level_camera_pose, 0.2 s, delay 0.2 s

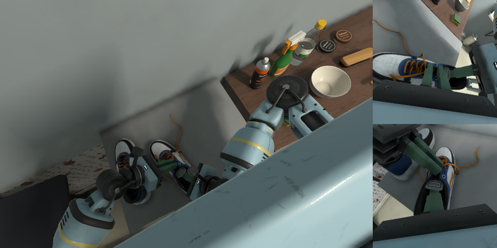R -77 652 37, -63 72 28, 41 0 91, 0. L -123 631 76, 69 64 33, 65 -35 -68, 12. Base. Camera 744, -11 94 33, 99 11 0
R481663259437572528541500591000 L469658269569564533565465432012 B500500500

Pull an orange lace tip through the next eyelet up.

L470659269
